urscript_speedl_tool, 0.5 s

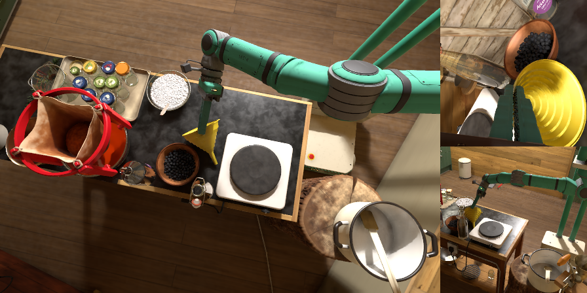R -65 728 209, -20 56 -80, -26 76 60, 4. Camera 1660, 0 98 20, 100 0 0

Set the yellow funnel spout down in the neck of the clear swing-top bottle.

speedl(in_tool([0.012, -0.097, -0.068, -0.11, -0.01, -0.07]), a=5)
rq_move(255)
